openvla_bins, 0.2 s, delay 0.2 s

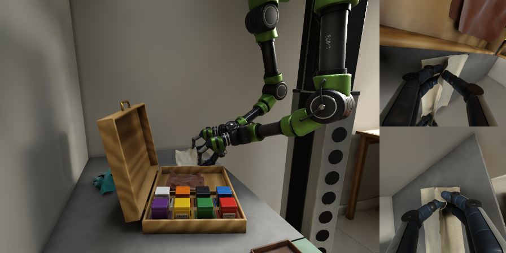R 29 120 1132, -62 64 45, 77 58 25, 0, tips 0 -6 145, 12 5 146, -12 6 146. L 52 168 919, -60 75 28, -80 -51 -32, 0, tips 0 6 145, 12 -7 147, -12 -7 146. Base. Camera 399, 0 -98 -22

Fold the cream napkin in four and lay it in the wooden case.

135 126 128 128 128 128 46 128 124 128 128 131 128 128 132 127 135 126 128 128 128 128 44 128 130 128 128 125 128 128 125 127 128 128 128
